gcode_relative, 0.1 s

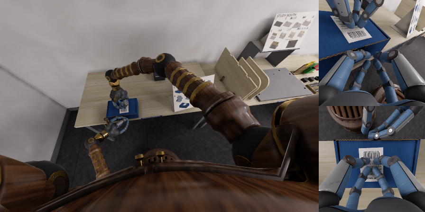R 591 232 105, -30 0 -95, 69 69 -21, 19, tips 0 -20 179, 19 0 178, -4 19 178, -19 2 179. L 480 227 51, 63 -68 -37, -6 -52 85, 18, tips 0 18 179, 18 0 179, 0 -19 179, -19 0 179. Base. Camera 100 -8 900, 49 -7 -87, -15 -99 0

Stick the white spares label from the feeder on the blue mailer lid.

T1 G91 G1 X-5.6 Y0.0 Z0.3 A0.0 B0.0 C0.0 S26.3
T1 M100 (middle) 2.2 0.2 0.6
T2 G91 G1 X0.0 Y0.0 Z0.0 A0.0 B0.0 C0.0 S17.8
